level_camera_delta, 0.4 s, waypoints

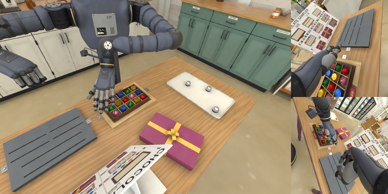R -372 336 364, 0 100 0, 98 0 -19, 0, tips 17 35 107, 18 58 108, 7 43 74, -10 40 66, -21 39 60. L -168 467 443, 0 100 0, 6 0 100, 29, tips 62 -100 75, 26 -141 99, 4 -146 109, -17 -136 106, -42 -115 93. Base. Camera 515, 3 72 69, 100 -4 0

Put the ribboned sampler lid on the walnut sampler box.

R500500500500500500501t500500500i500500500m500501500r500500499l500501499 L500500500500500500471t481535514i491584527m501600485r505588493l511554507 B500500500
